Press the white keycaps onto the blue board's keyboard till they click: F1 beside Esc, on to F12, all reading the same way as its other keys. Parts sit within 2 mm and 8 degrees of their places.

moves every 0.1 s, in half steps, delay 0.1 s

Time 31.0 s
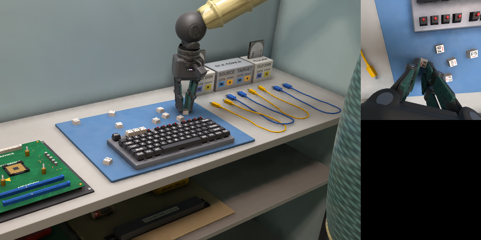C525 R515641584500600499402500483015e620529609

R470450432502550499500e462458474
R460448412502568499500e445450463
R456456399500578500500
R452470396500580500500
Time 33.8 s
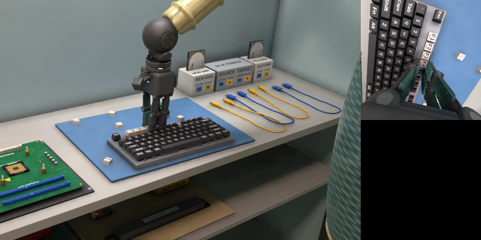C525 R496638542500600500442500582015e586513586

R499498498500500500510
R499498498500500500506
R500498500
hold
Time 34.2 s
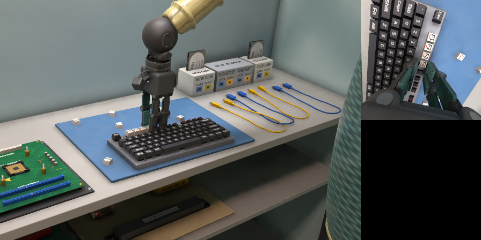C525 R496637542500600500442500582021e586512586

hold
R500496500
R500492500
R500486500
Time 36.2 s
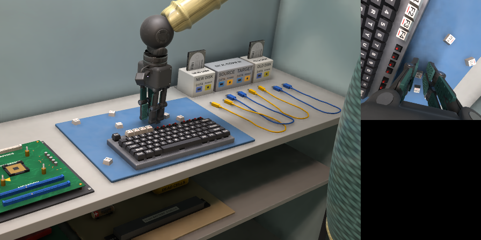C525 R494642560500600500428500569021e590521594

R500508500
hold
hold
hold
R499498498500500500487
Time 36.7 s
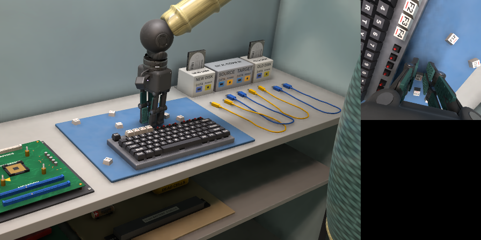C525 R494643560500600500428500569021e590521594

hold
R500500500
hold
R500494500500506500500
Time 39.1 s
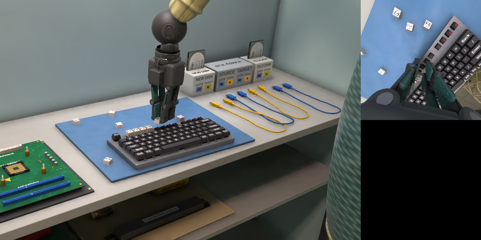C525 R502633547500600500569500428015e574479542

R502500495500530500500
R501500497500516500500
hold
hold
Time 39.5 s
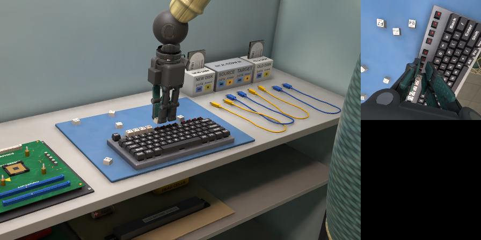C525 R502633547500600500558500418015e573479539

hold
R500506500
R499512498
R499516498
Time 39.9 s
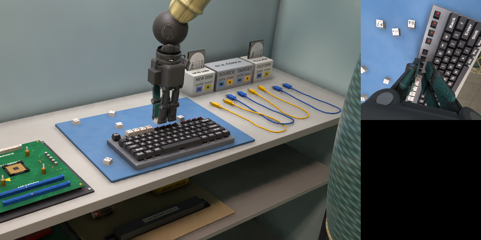C525 R502635546500600500558500418015e572479539

R500518500
R500518500
R500518500
R499518498
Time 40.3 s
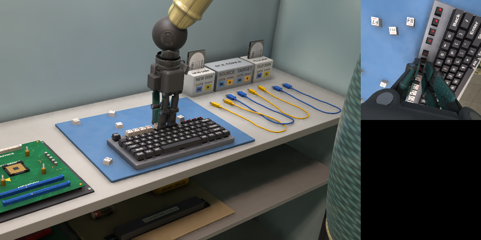C525 R502638546500600500558500418015e570481539

R499522498
R499512498
R499500498
R499498498
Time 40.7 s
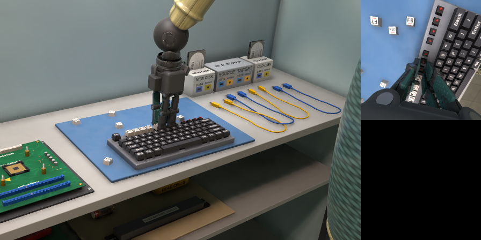C525 R502638547500600500558500419015e570481539

hold
R499498498
hold
R499498498500500500510
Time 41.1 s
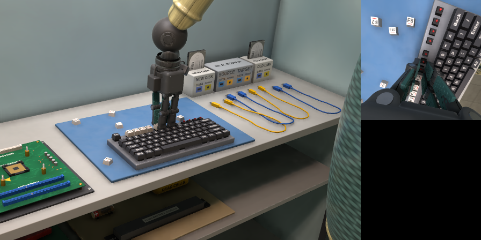C525 R502638546500600500558500418015e570481538

R499498498501500502506
hold
hold
hold
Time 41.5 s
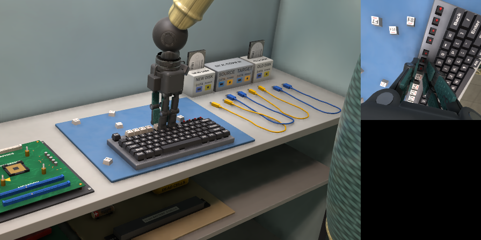C525 R502637546499600501558501418021e570481538

R500496500
R500490500
R494484500
R481480501
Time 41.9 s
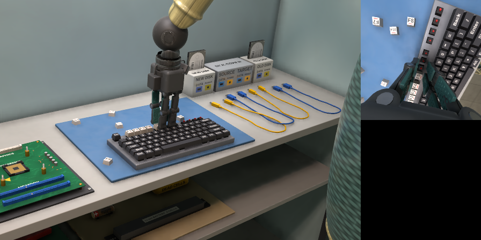C525 R502636546499600500558501418021e571480537

R453480501500496500500
R424482503500494500500e480526510
R397490505500492500500
R378496505500492500500
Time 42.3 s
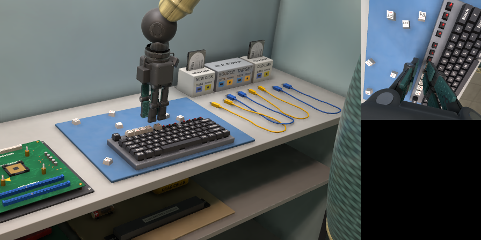C525 R486632547499600500561501421021e567485539

R369502504500492500500
R367506503500490500500e438580504
R375512504501490502500e439586504
R387518506501492502500e444586498
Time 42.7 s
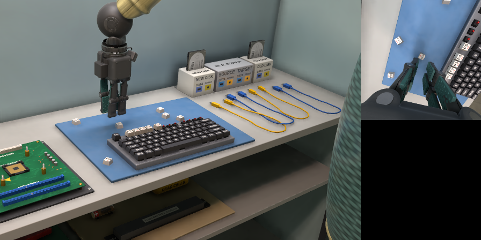C525 R461632548501600500566499425021e553502539

R407522503501494502500e451580495
R428520502501494502500
R451516501
R471510502
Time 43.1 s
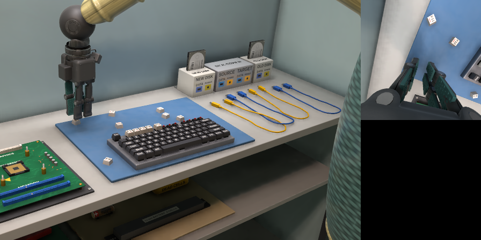C525 R443636549501600500569499428021e544517538

R487504500
hold
hold
hold
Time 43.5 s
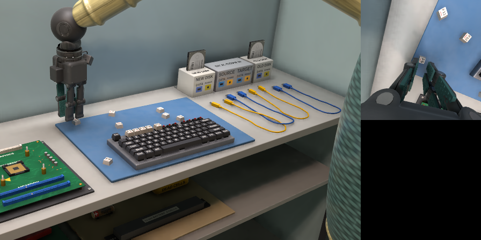C525 R440637549500600500569500428021e543518537

R498514501501498502500
R497526503
R496528501
R498520501
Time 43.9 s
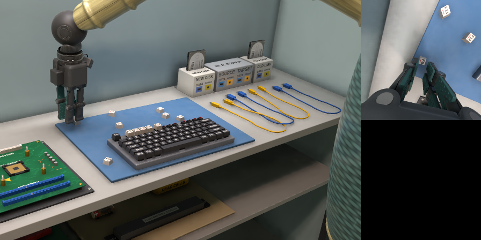C525 R440642549499600500570501429021e542521538

hold
hold
R500500500
hold
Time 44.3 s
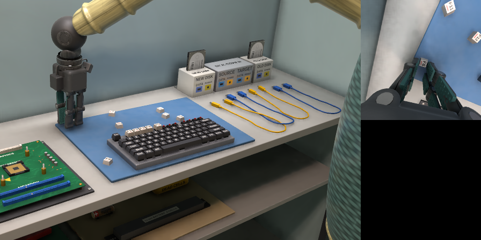C525 R440643549499600500570501428021e542522537

hold
hold
R502498499500500500487
hold
R500500500
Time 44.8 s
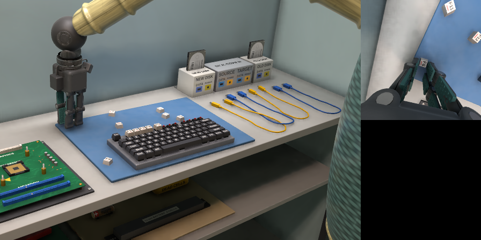C525 R440643549499600500570501428016e542522537

hold
R504494500500494500500
R513482500500482500500
R528464500500464500500
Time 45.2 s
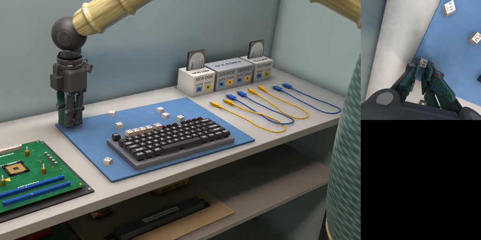C525 R441642549499600500572501431015e543520538

R547448499500442500500e545444539
R564446499499420498500e559440555
R575452500499404498500e566444563
R579464500499396498500e569454570
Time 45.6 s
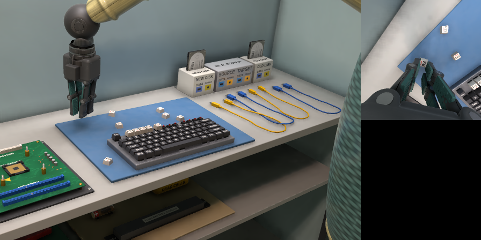C525 R454631549499600501598501483015e555507548

R581476499499394498500e568466573
R581490499499394498500e566480573
R581498499499394498500e565492571
R581500499499394498500e565498571
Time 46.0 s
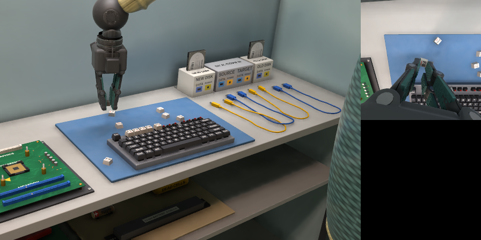C525 R469628549498600500587501550015e570501563

R583500499499394498500e567502571
R582500501499394498500e567506569
R581504499501396497500e566512567
R577508499501400497500e562518562
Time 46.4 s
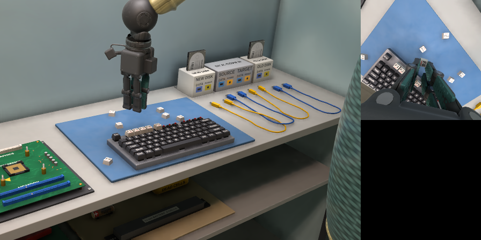C525 R487628549499600500525500597015e584502578

R572516498499406498500e555520554
R562518500499418498500e547522546
R551520500500434500500e535520536
R536518499500452500500e524516525
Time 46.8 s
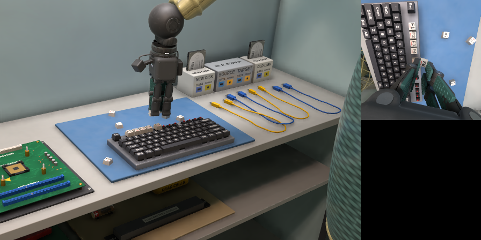C525 R503632549499600500455500589015e595506588

R521512499500470500500e514510514
R512506498500484500500e507508508
hold
hold
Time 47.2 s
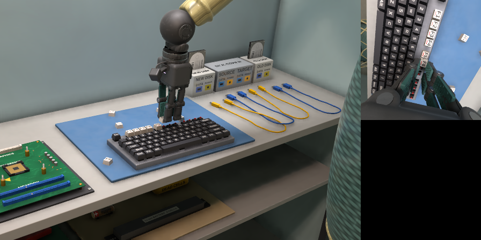C525 R506633549499600500442500581015e597508591

R500500500
hold
R501502502501500497500
R499508503
R498514501
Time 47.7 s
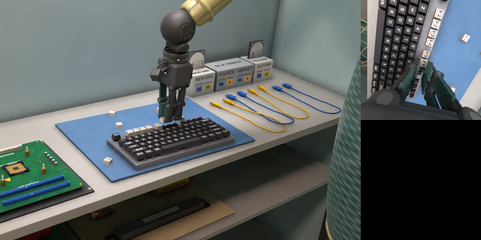C525 R506634549500600500442500582015e596508590

R498518501
R500518500
R500518500
R500518500
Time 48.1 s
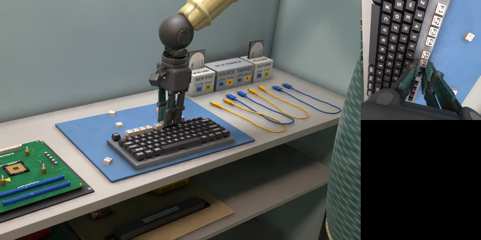C525 R506638549500600500442500581015e595510590

R500522500
R500518500
R500506500
R500500500e501504502
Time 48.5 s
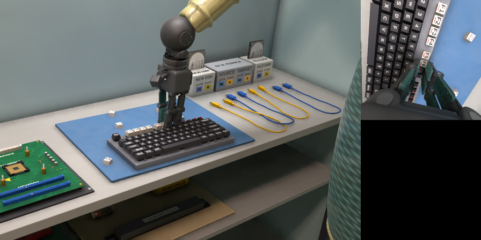C525 R506638549499600500442500581015e595509590

R500498500e501504502
hold
hold
R499498498500500500510
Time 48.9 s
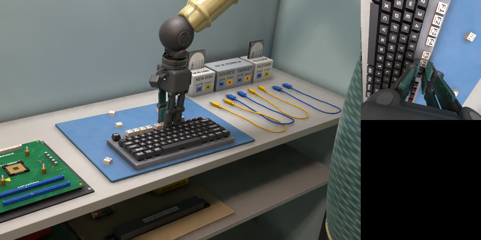C525 R506638549500600500442500582015e595510591

R500498500500500500506
hold
hold
hold
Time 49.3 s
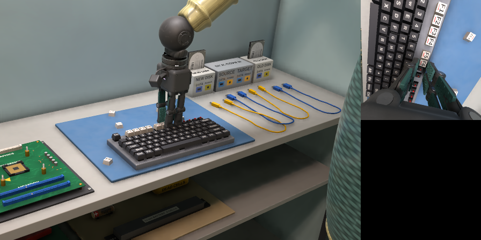C525 R506637549500600500442500582021e595510591

R499496498
R500492500
R500486504500504500500
R496480512500514500500
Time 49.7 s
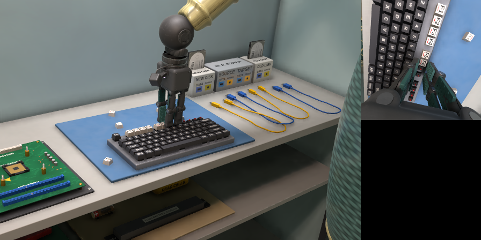C525 R506636550500600500443500582021e596509590

R491480527500530500500
R488482543500548500500e511488500
R484490559500568500500e508490499
R483496573500582500500e502490495
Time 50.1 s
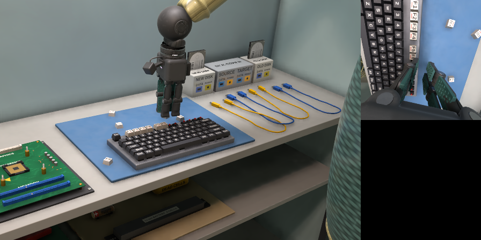C525 R503632561500600500483500598021e598506590

R480502576500586500500e497492493
R480504576500586500500e491494493
R481512574502582499500e486498492
R482518567502576499500e482504492
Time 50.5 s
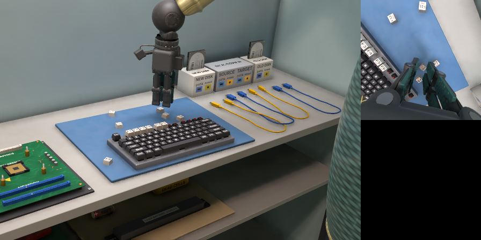C525 R499634577500600500544500590021e596505589

R486522554502562499500e485506493
R490518542501548502500
R493514526501532502500
R495508515503518501500
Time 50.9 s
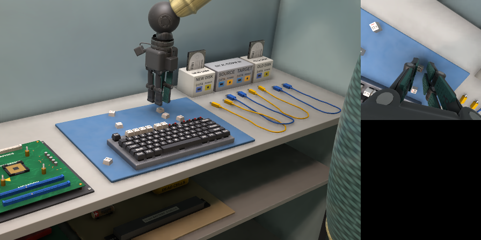C525 R497637585500600499570501572021e593507588

R498504507502508499500
hold
hold
R497512497
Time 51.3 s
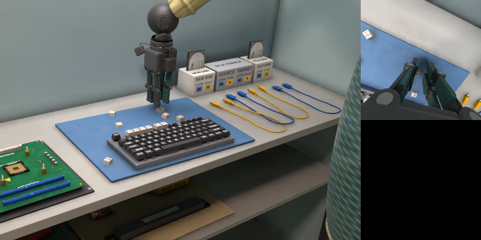C525 R497638586500600500572500569021e592507587

R494524496
R495526498
R497518499
hold
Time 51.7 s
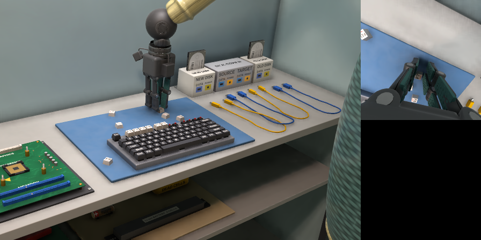C525 R496643586500600500572500569021e589510587

hold
R500500500
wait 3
R499500498500500500487
hold
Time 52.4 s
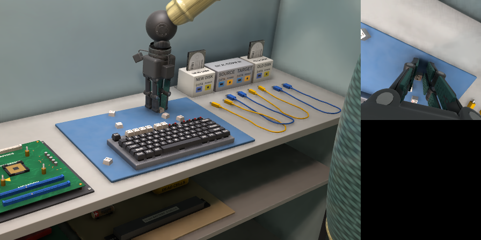C525 R496643586500600500572500569021e589510587

hold
hold
R503492497500506500500
R505482490500516500500e507484495
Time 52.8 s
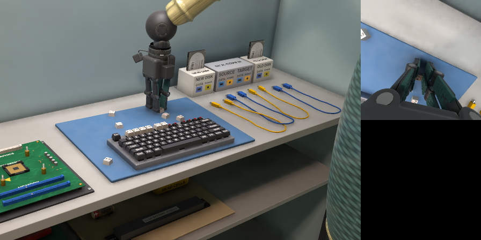C525 R496643585500600500572500569015e589509587

R510468475500534500500
R517456459500556500500
R523452447500576500500e497424441
R525460437500592500500e490422427
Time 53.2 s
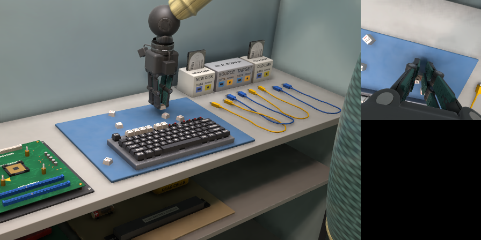C525 R498636579499600500591501542015e590497579

R528474434499598498500e479426416
R530486431499600498500e471432406
R528496434500598500500e468442405
R526502439500592500500
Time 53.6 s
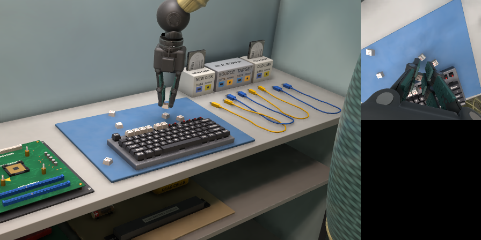C525 R505631565500600500596501470015e584482559

R521506449500578500500
R516510458500564500500
R514510469497546499500
R510506481497530499500e492494479
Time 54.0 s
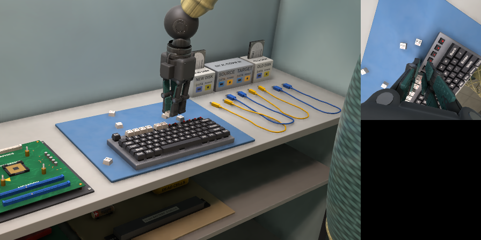C525 R509633554499600500566501425015e578477543

R505502490500516500500e496498491
Re499500496
R499500498
hold
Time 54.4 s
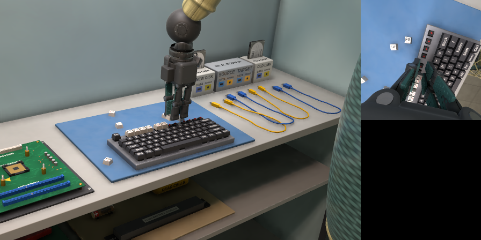C525 R510633552500600500558500418015e577476542

hold
hold
R499506498
R499512498
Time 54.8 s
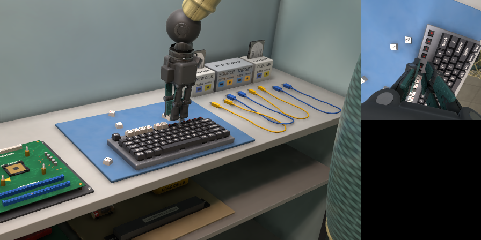C525 R510633552500600500558500419015e577477542

R498518501
R498518501
R500518500
R499516498
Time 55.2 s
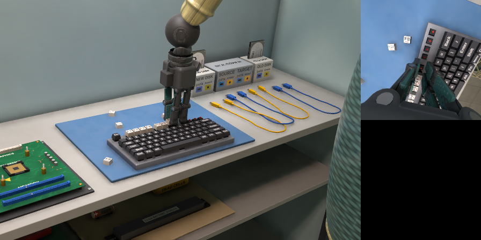C525 R510637552500600500558500419015e575479542

R500518500
R500520500
R500510500
R500498500
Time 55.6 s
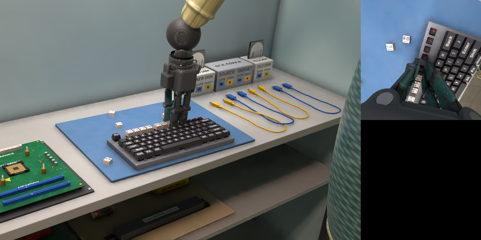C525 R510638552499600500558500419015e575479543

R500496500
hold
hold
R500500500
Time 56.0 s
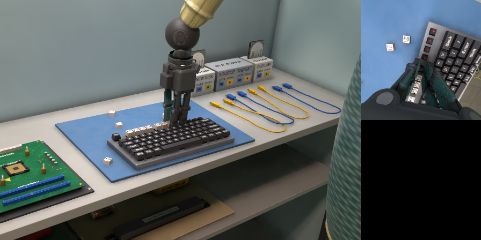C525 R510638552500600500558500419015e574479541

hold
hold
hold
R500500500500500500510
R500500500500500500506
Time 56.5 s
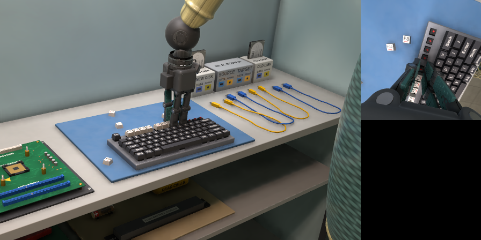C525 R510638552500600500558500419015e574479541

R502500499
hold
R500498500
R498492501498498501500
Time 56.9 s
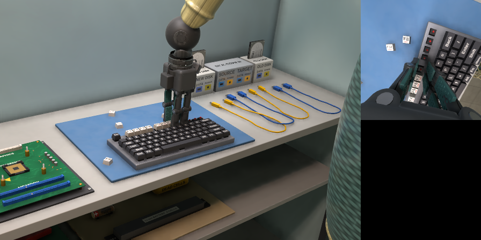C525 R510638552500600500558500419021e574479541

R499488503497492503500
R505482507494476507500
R509478514491458510500
R511480524484442515500e572510595
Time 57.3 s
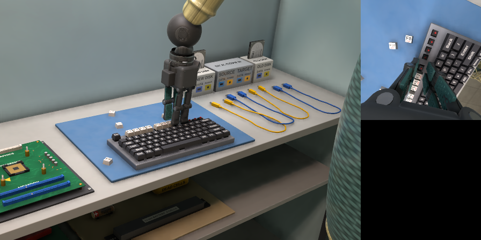C525 R510635553497600497568500427021e582478551

R512486527480430514500e572524601
R512494527476428511500e571544614
R510498526476428509500e571568625
R509500529474424505500e563592628
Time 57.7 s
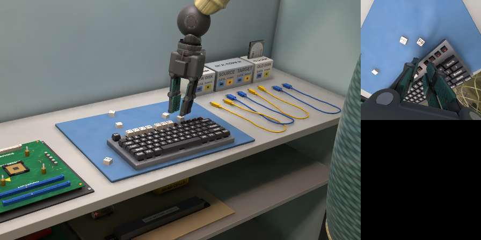C525 R513632559493598479595500469021e597487575

R510502533471416502500e548610616
R508504531469412497500e519612589
R506508528472416493500e484600555
R504508522477426490500e463578527
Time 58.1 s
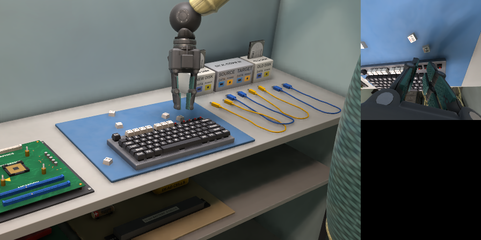C525 R515632566513591460595501531021e602509594

R504510516483440489500e454560509
R502512510488454490500
R500510506493470492500
R499506503497484497500
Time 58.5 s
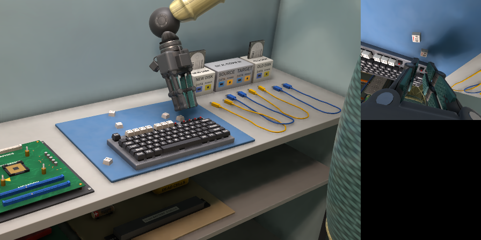C525 R516635570537583459574501568021e594519595

R500500500
hold
hold
hold
